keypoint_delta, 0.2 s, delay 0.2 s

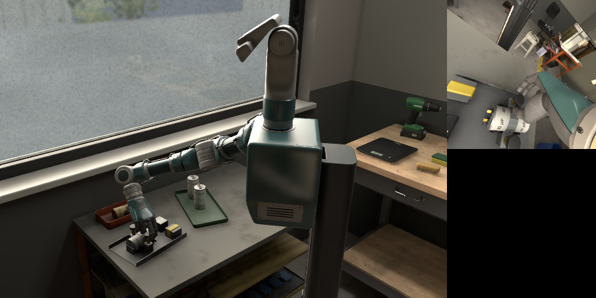R -261 902 1323, 1 100 0, 59 0 -81, 34, tips 15 22 124, 24 72 125, 7 72 125, -10 40 66, -21 39 59. Base. Camera 1800, 0 39 92, 100 -1 0

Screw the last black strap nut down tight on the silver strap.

R500500500515499485486500516t500511500i500487500m500487500r500500499l500500499 B500500500
